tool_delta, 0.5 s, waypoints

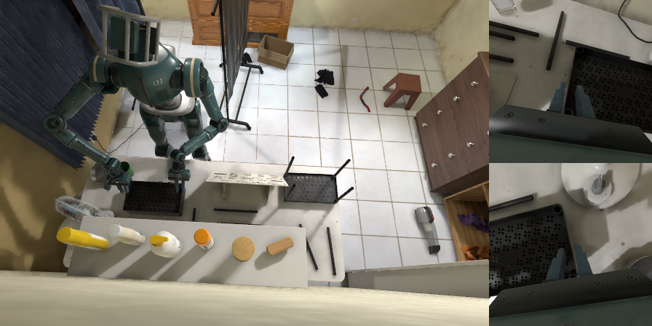R -634 1462 448, -2 94 -33, -100 0 5, 20. L -327 1462 453, -3 77 -64, -100 0 4, 20. Base. Camera 1582, 2 92 39, 100 -2 0

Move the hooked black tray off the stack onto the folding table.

R491500537500500501500 L480498530499500501500
